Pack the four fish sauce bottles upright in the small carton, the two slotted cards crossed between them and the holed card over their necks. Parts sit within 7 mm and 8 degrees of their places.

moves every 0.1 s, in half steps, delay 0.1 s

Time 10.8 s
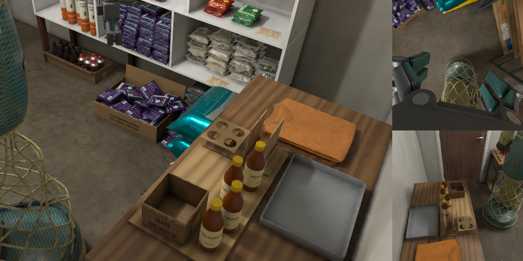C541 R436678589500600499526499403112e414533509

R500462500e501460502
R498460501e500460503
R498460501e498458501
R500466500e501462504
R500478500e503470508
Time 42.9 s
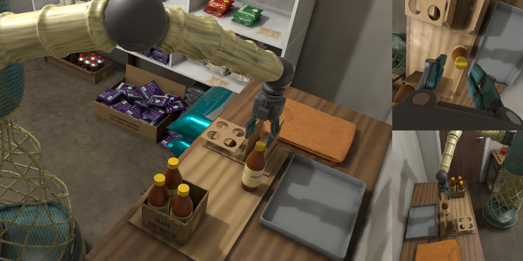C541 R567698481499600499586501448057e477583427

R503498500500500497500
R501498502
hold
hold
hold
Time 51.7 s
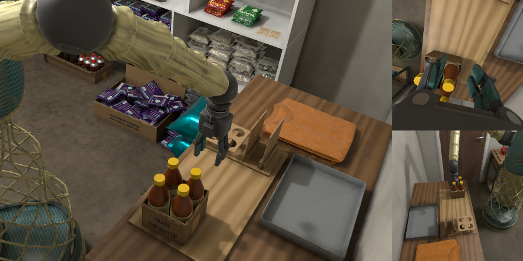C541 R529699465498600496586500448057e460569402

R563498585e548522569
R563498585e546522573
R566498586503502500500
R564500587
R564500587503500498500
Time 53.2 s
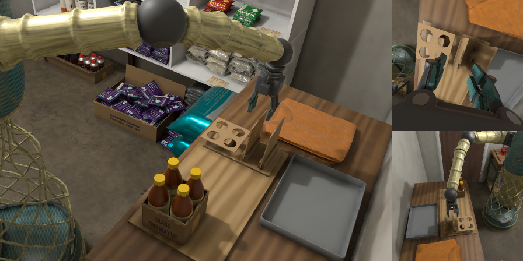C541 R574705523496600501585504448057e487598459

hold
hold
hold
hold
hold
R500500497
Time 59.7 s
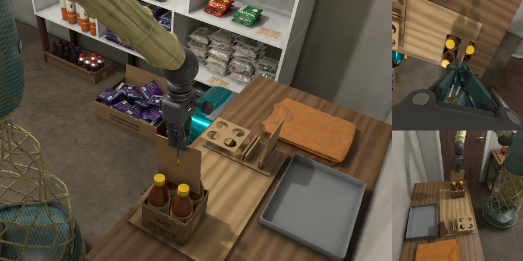C541 R501675444504600497451500413003e426533401

hold
R498522501
R500546500e531516511
R503554500e537520512
R501550502e534518514
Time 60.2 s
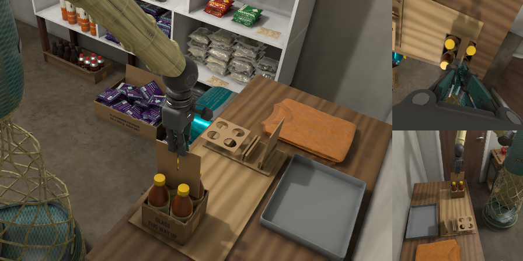C541 R502683444504600497451500413003e431536403

R492538503e525510516
R489526506e517508512
R498522504500498503500e518514501
R507526500499498506500e524526492
R512536496503500508500
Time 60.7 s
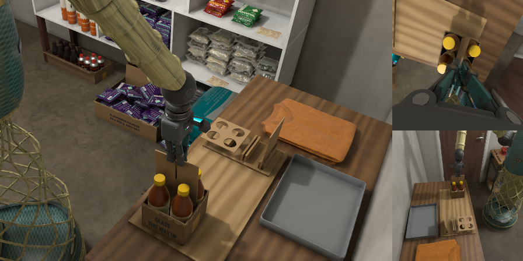C541 R501692444502600497452498412003e438540405

R511546494505500506500
R505554496504500505500
R503560500e541534511
R500562503e540530520
R500556503499500498500e536528520
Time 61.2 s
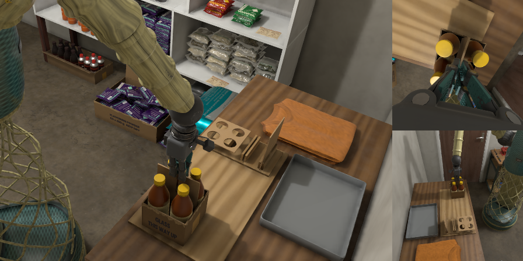C541 R503708443498600500452499412003e448551405

R498542501e527520515
R499528498
R498516501
R498508501
hold
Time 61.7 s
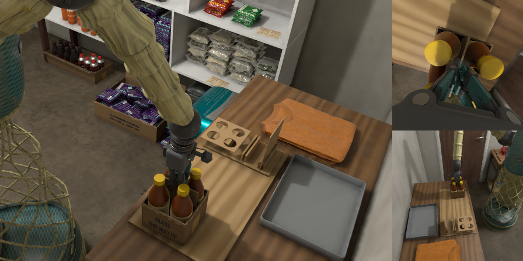C541 R503715443498600499452499412003e453555408

hold
R500500500500500500510
R500500500500500500504
R500490503
R500470503
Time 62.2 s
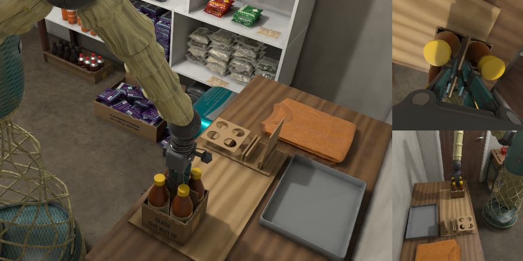C541 R503715443498600499452499412015e453554407

R501444502e465472481
R502418503500496500500e450464470
R514408515500488500500e454468472
R534416532500478500500e473484481
R555434546500470500500e498502494
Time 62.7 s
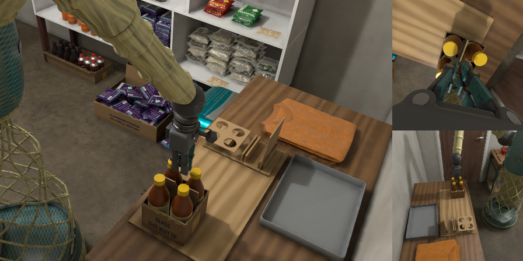C541 R507694447499600500460499408010e442547401

R569452558500466500500e520516507
R576468563501464502500e537528519
R578480566501464502500e547534529
R579488568502464499500e551538534
R579494568502464499500e555540539
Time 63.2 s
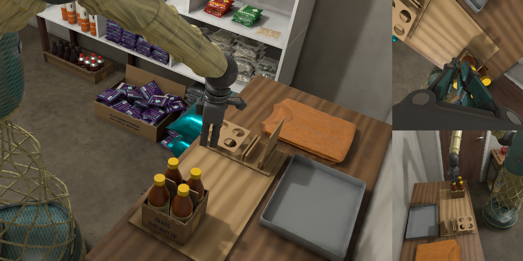C541 R528686463498600500493500400010e452554407

R579500568502464499500e556542543
R579502568502464499500e554544547
R579500568502464499500e550546550
R579500568502464496500e549546551
R579500568502462496500e548548556
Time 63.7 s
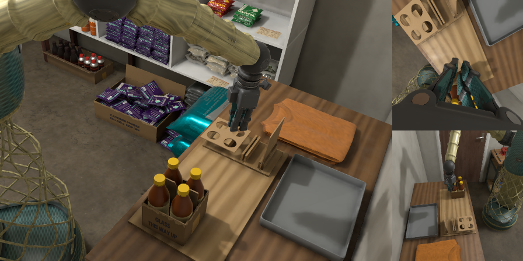C541 R550685482498600500528501404010e467566421

R579502568502462499500e547552562
R581504569502464499500e545556566
R582508568500464497500e543558570
R580514565500464497500e541566574
R577522564502464496500
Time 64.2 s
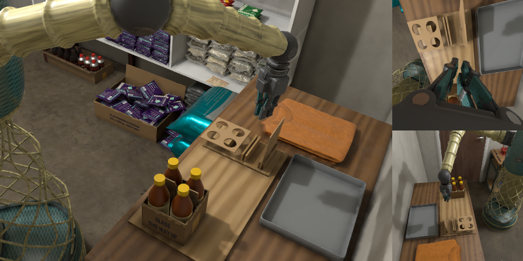C541 R572687500497600500560502420010e480583440

R573538563502464496500
R567554557500464497500
R551566544502466499500
R533570527500470497500
R516556511500478497500
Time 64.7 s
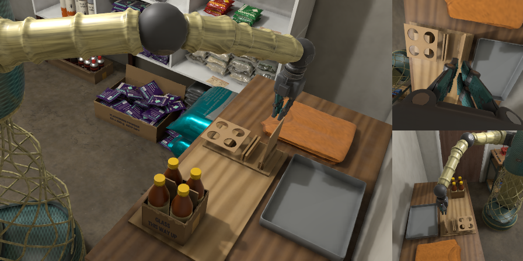C541 R588701513497600501582503443010e488606460

R504532502500488497500
R500514500
R501504502500498497500
hold
hold
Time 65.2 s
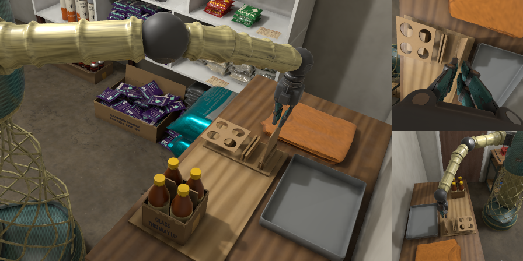C541 R589706514498600501586502448010e489609461

hold
R497516500498500501514
R498534501
R500540503e505532504
R500532500
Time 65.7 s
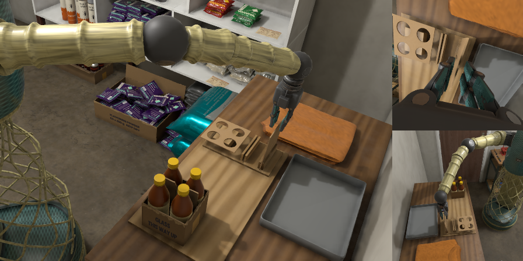C541 R589712514498600501586502448024e489614462

R499518498500502500500
hold
hold
hold
R498498501500500500476
